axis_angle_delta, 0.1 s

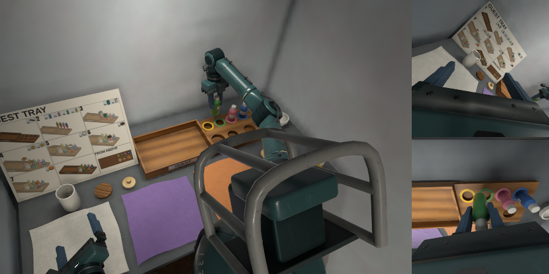R 440 -587 126, -18 6 -98, -33 -94 0, 33. L 460 121 160, 87 -43 -23, -25 -81 53, 110. Base. Camera 64 221 903, 30 -60 -74, -85 -52 8

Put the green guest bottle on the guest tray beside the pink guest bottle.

right position: -0.7 -0.1 -0.1; rotation: 0.00 0.00 -1.00 9.5; gripper: 3.0
left position: 0.0 0.0 0.0
base: 0.0 0.0 0.0
